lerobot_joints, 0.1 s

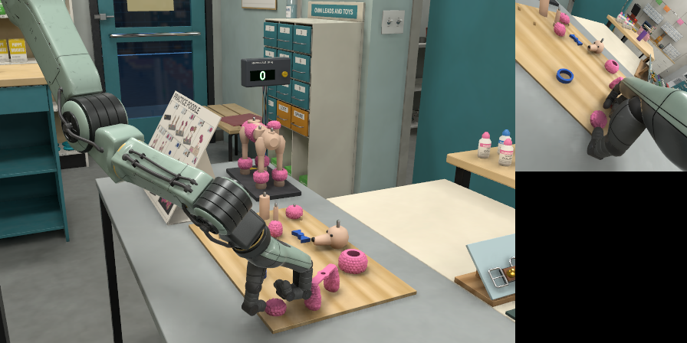R joints 59 31 52 37 -77 -84, 486 -438 799, -1 0 -100, 95 32 -1, 29, tips 22 23 128, 22 90 130, 8 53 90, -13 49 80. Torso joints 718. Camera 206 -1209 1327, 29 90 -32, 95 -30 0
{"j1.pos": 59.0, "j2.pos": 31.2, "j3.pos": 52.4, "j4.pos": 36.7, "j5.pos": -77.4, "j6.pos": -83.7, "grip.pos": 26, "thumb_x.pos": 21.9, "thumb_y.pos": 22.7, "thumb_z.pos": 128.4, "index_x.pos": 21.8, "index_y.pos": 90.1, "index_z.pos": 130.0, "middle_x.pos": 7.8, "middle_y.pos": 52.5, "middle_z.pos": 89.6, "ring_x.pos": -13.4, "ring_y.pos": 48.7, "ring_z.pos": 79.9, "t1.pos": 717.7}

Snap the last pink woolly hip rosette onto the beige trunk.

{"j1.pos": 59.1, "j2.pos": 31.4, "j3.pos": 49.9, "j4.pos": 37.2, "j5.pos": -75.2, "j6.pos": -85.4, "grip.pos": 26, "thumb_x.pos": 21.6, "thumb_y.pos": 22.2, "thumb_z.pos": 128.2, "index_x.pos": 21.5, "index_y.pos": 90.0, "index_z.pos": 130.0, "middle_x.pos": 7.8, "middle_y.pos": 52.5, "middle_z.pos": 89.8, "ring_x.pos": -13.4, "ring_y.pos": 48.1, "ring_z.pos": 79.2, "t1.pos": 717.7}
